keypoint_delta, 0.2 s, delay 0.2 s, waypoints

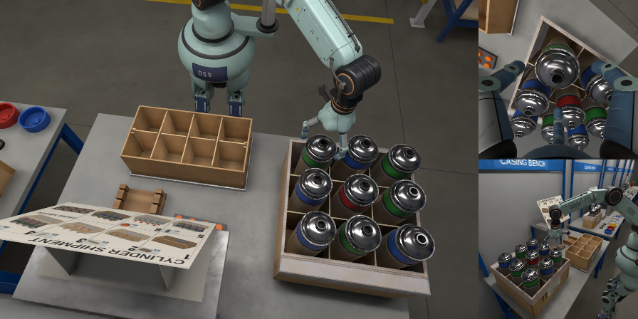R 256 734 463, 0 100 0, 99 0 -16, 114, tips 0 -65 146, 56 33 146, -56 32 146. Base. Camera 1083, 0 88 47, 100 0 0

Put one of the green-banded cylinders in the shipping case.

R500560500496500501504500499t500500500i500500500m500500500 B500500500
